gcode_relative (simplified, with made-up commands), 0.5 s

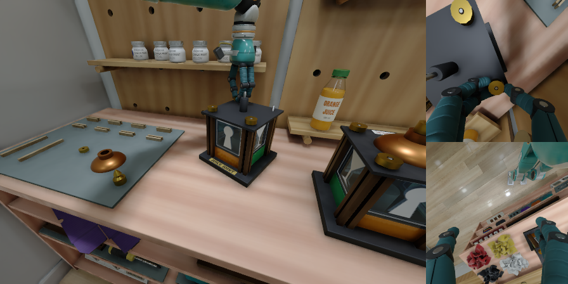R 270 -327 386, 0 0 -100, 0 100 0, 126, tips 0 -75 146, 12 74 147, -12 74 147. L 575 355 182, 0 -1 -100, 39 92 -1, 20, tips 0 20 145, 12 -19 147, -12 -16 147. Base. Head 45 32. Camera 172 63 318, 60 60 -53, 71 -71 0

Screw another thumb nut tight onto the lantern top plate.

T2 G91 G1 X0.0 Y-0.2 Z-0.1 A0.0 B0.0 C-1.8 S34.1
T2 M100 (thumb) 0.0 7.7 0.4
T2 M100 (index) 0.0 -4.6 0.1
T2 M100 (middle) 0.0 -8.8 0.2
